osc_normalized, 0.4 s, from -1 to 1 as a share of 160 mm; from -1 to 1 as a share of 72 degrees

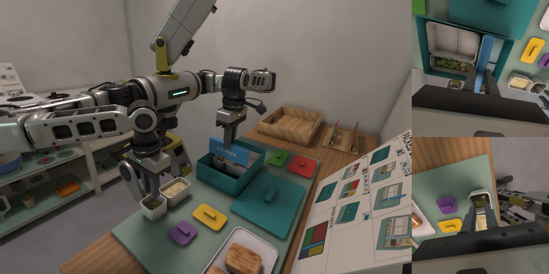R 276 -293 95, 0 0 -100, -100 2 0, 20. L 356 -27 155, 0 0 -100, -2 -100 0, 19. Base. Camera 607 -533 449, -51 74 -44, 81 58 4

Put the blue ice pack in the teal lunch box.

[0.000, 0.000, 0.000, 0.000, 0.000, 0.000, 0.63, 0.005, 0.003, -0.235, 0.000, 0.000, 0.000, 0.84, 0.000, 0.000, 0.000]
